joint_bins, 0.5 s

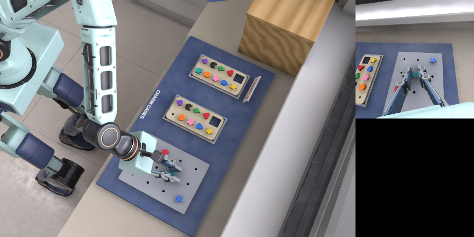R joints -27 48 -58 122 108 52 65, 571 -106 48, 58 12 -80, 21 -98 1, 19. Torso joints 299. Camera 672 -401 1098, -13 39 -91, 94 35 2

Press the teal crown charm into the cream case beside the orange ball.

84 103 110 149 124 101 153 0 128
